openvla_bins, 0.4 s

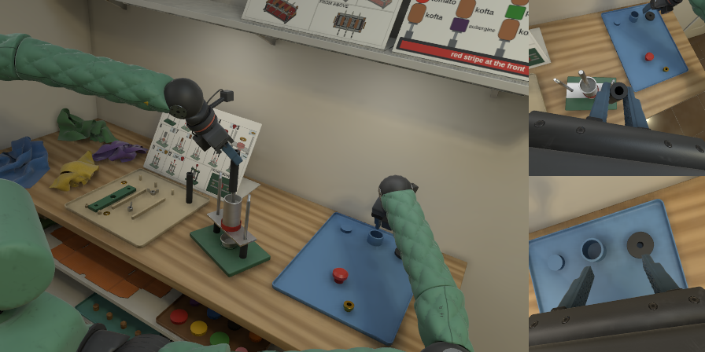R 383 165 1320, 18 59 78, 82 35 -45, 73. L -74 -47 1084, 49 58 65, 45 47 -76, 21. Base. Camera 843, 11 -87 -48

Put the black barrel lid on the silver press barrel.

166 156 145 131 133 128 168 128 128 128 128 128 128 35 128 128 128
